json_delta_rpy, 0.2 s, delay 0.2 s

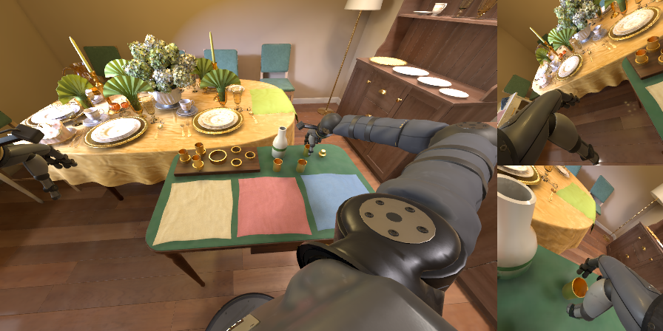R 431 -666 848, 0 0 -100, 72 -70 0, 60, tips 14 9 124, 23 84 126, 6 84 125, -10 40 66, -22 39 60. L 641 160 1023, 0 0 -100, -97 26 0, 96, tips 15 12 123, 21 -106 124, 4 -106 125, -13 -107 122, -28 -104 102. Base. Head -38 45. Camera 114 -50 1356, 56 -43 -71, -61 -79 0

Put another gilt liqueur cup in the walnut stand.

{"right": {"grip": 0.53, "thumb": {"thumb_x": 0.9, "thumb_y": 6.3, "thumb_z": 0.0}, "index": {"index_x": 0.0, "index_y": -4.2, "index_z": 0.0}, "middle": {"middle_x": 0.0, "middle_y": -5.2, "middle_z": 0.0}}}
